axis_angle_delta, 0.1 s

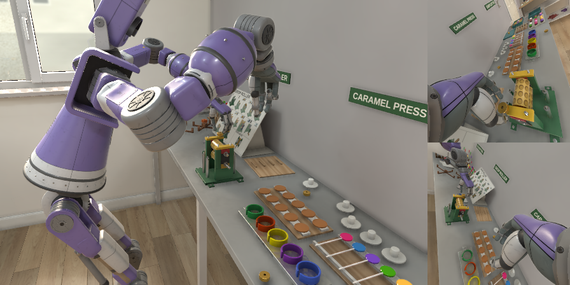R 422 -349 394, 1 0 -100, 76 64 0, 37, tips 15 21 124, 23 73 125, 6 73 125, -10 40 66. L 492 114 190, 0 1 -100, -61 79 0, 33, tips 16 -23 124, 24 -71 125, 6 -71 125, -10 -40 66. Base. Camera 29 -1044 592, 33 88 -35, 94 -35 1

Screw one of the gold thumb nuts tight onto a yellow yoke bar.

right position: 0.0 0.0 0.0; gripper: 3.7; thumb: 0.0 0.0 0.0; index: 0.0 -0.1 0.0; middle: 0.0 0.1 0.0; ring: 0.0 0.0 0.0
left position: -0.1 0.0 -0.1; rotation: -0.01 0.01 1.00 15.9; gripper: 3.4; thumb: 0.0 0.0 0.0; index: 0.0 0.0 0.0; middle: 0.0 0.1 0.0; ring: 0.0 0.0 -0.1
